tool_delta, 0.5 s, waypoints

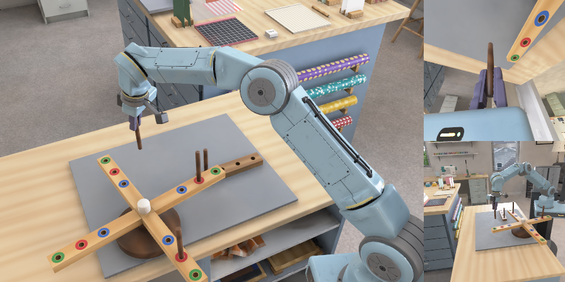R -214 675 834, -16 98 7, -41 -1 -91, 10. Base. Camera 882, -1 66 75, 100 1 0

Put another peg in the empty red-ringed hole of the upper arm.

R478561510500500503490 B500500500
